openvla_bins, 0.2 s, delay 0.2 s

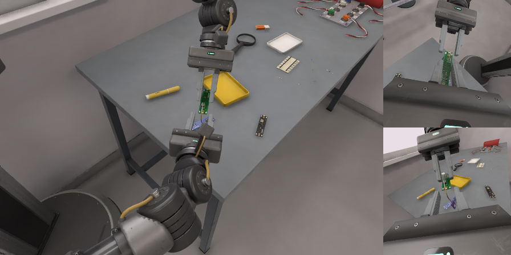R 25 -22 628, 16 -65 74, 99 15 -8, 34. L 35 -77 647, -14 98 11, -99 -15 9, 21. Camera 618, 2 -63 -78

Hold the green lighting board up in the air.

130 122 133 128 128 128 79 128 128 128 128 128 128 0
